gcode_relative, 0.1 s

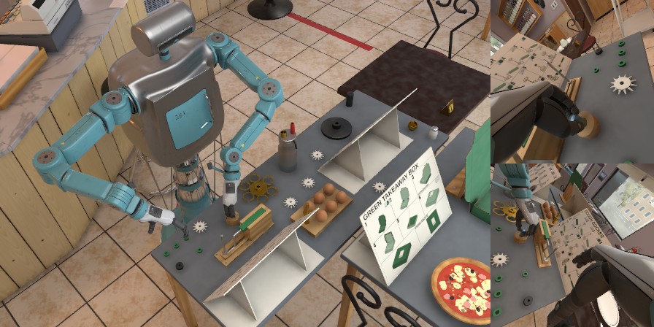R 452 -377 243, 0 0 -100, 76 65 0, 96, tips 15 -12 123, 21 106 124, 4 106 126. L 433 -101 65, 0 0 -100, -71 70 0, 13, tips 16 -32 124, 21 -61 125, 4 -58 126. Base. Camera 1312 -735 1486, -52 43 -73, 70 71 -7

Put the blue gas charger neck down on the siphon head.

T2 M100 (index) 0.0 1.0 0.5
